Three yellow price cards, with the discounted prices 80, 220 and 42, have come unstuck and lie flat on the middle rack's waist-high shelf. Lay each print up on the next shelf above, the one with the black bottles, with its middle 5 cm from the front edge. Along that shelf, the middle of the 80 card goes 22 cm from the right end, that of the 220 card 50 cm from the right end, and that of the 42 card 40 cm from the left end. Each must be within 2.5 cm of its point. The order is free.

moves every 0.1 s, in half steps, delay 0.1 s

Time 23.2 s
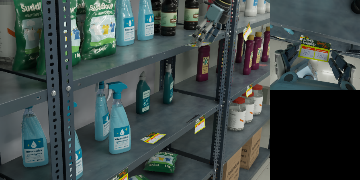C519 R568571639465591523557501582107

R406504547
R408516549
R430518536
R452516524
R470516514
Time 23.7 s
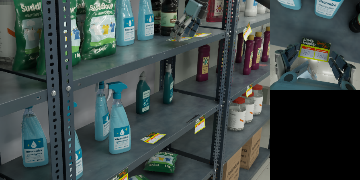C519 R548573650465591523557501582107

R476518512
R482520508
R486518506
R492510500
hold
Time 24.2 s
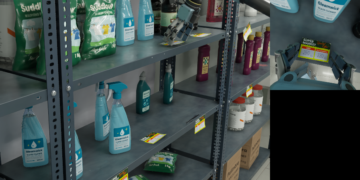C519 R542578654465591523557501582107

hold
R500500496
R500500496500500500512
hold
hold
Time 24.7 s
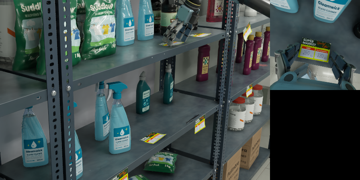C519 R542578653464591523557502582111

hold
hold
hold
R514496488502498500500
R530492476506496498500
R558486458508492498500
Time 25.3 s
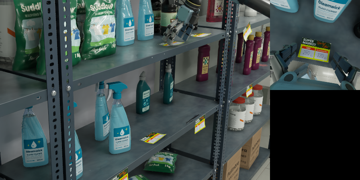C519 R544578652464590523557501582119

R574486446512488498500
R580498438516482498500
R564518440520478496500
R538546454524476494500
R510570466526474494500
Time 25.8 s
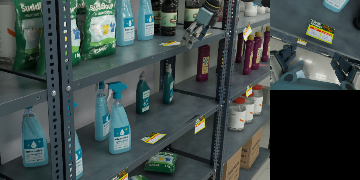C519 R561579639463588531544488589119

R486586476526472494500
R478592480526472494497
R474594484526472494500
R474594484528472494497
R476594482526472494500
